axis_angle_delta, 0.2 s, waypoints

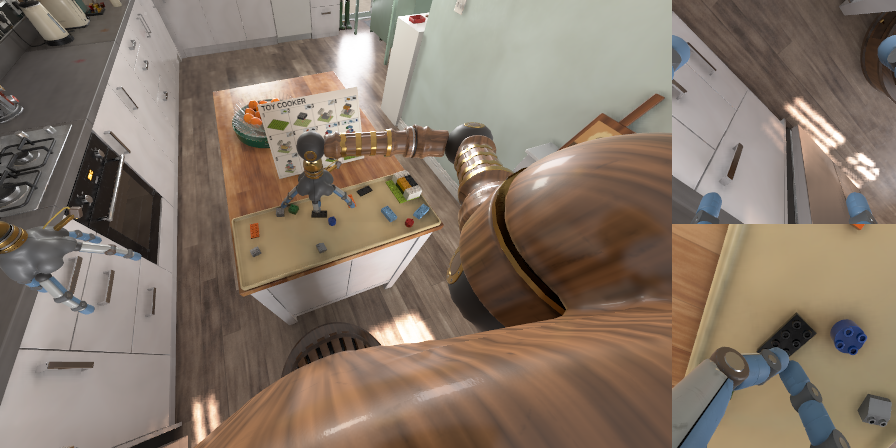R 595 -179 63, 0 0 -100, -91 42 0, 0, tips 0 -8 179, 131 0 168, 0 8 179, -131 0 169. L 579 504 162, 0 0 -100, 0 -100 0, 195, tips 0 110 179, 110 0 179, 0 -110 179, -110 0 179. Camera 99 -27 766, 48 -22 -85, -42 -91 0

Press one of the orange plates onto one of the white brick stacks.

right position: -0.3 0.1 -0.7; gripper: 0.0; thumb: 0.0 0.4 -0.2; index: 0.0 0.0 0.0; middle: 0.0 -0.5 -0.3; ring: 0.0 0.0 0.0
left position: 0.0 0.0 0.0; rotation: 0.99 -0.07 -0.10 0.1
